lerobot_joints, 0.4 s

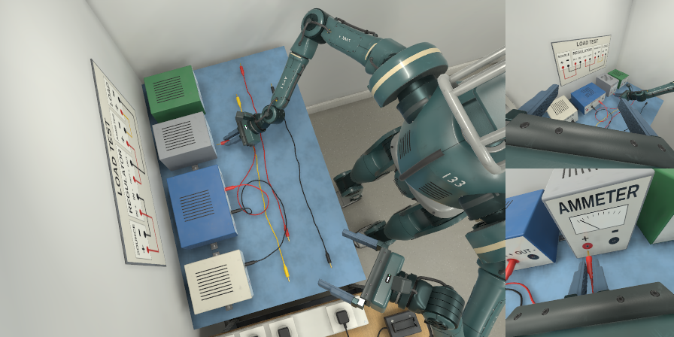R joints 30 68 -70 99 -11 -38 -84, 501 -412 57, 80 -15 -58, -16 -99 3, 11. L joints 49 40 -14 134 -107 74 4, 425 100 496, 58 -75 -30, -81 -56 -18, 110. Torso joints 484. Base. Camera 560 69 1291, -7 -27 -96, -90 43 -5
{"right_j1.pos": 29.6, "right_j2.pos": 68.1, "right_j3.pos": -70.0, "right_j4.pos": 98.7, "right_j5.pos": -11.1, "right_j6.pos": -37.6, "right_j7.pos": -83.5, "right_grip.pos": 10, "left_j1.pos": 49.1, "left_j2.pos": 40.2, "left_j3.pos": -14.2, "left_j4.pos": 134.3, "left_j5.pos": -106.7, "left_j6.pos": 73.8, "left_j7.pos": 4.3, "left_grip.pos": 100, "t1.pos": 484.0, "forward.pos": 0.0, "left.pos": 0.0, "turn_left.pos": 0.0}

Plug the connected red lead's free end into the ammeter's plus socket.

{"right_j1.pos": 28.0, "right_j2.pos": 67.0, "right_j3.pos": -68.6, "right_j4.pos": 97.1, "right_j5.pos": -16.5, "right_j6.pos": -37.3, "right_j7.pos": -79.8, "right_grip.pos": 0, "left_j1.pos": 49.1, "left_j2.pos": 40.2, "left_j3.pos": -14.2, "left_j4.pos": 134.3, "left_j5.pos": -106.7, "left_j6.pos": 73.8, "left_j7.pos": 4.3, "left_grip.pos": 100, "t1.pos": 484.0, "forward.pos": 0.0, "left.pos": 0.0, "turn_left.pos": 0.0}
